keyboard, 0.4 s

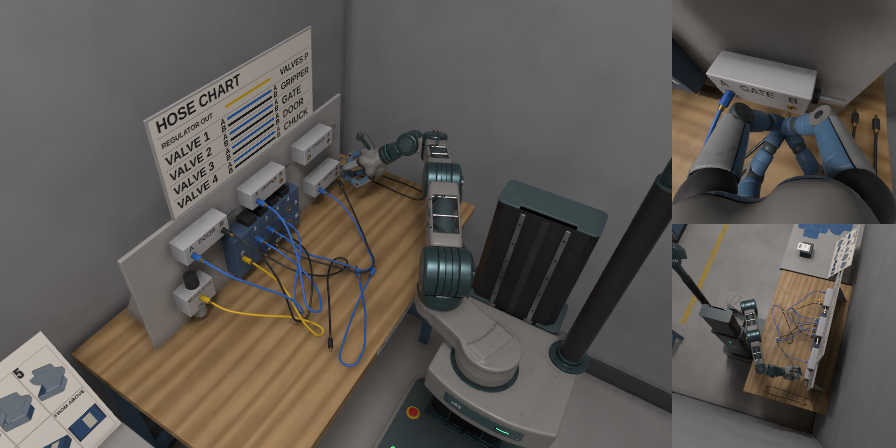R 45 1031 1332, -73 65 23, 64 54 54, 4, tips 0 -12 151, 5 0 149, 0 12 153, -9 0 151. Base. Camera 1146, 1 69 73, 100 -1 0

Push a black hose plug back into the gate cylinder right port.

> s1 q1 z6 thumb 0 -18 13 index 27 0 21 middle 0 29 24 ring -29 0 22
